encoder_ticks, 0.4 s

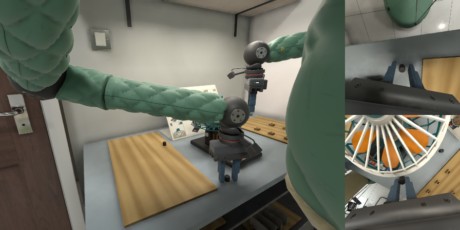R joints 85 57 -99 127 -101 81 12, 597 -229 983, 0 0 -100, 86 -51 0, 15. L joints 72 26 -110 127 59 -79 98, 440 -25 816, 0 0 -100, 14 99 0, 32. Torso joints 763. Base. Camera 66 251 1139, 93 -26 -26, -28 -96 -3
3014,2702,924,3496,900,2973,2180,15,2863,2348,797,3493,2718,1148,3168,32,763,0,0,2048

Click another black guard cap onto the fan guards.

3012,2700,923,3494,898,2971,2180,0,2863,2348,798,3492,2719,1148,3167,0,763,0,0,2048
